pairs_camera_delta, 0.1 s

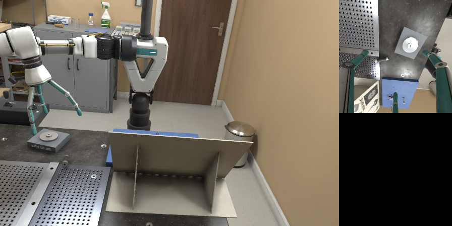R -430 20 1033, 14 88 46, 35 -48 81, 175, tips 0 -96 200, 83 48 200, -83 48 200. Base. Camera 680, 11 -89 -45

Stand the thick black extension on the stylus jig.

position x=+32 y=+18 z=-10 rotation rx=+4.5 ry=-1.3 rz=+3.6 | base forward=+0 left=+0 turn_left=+0.0
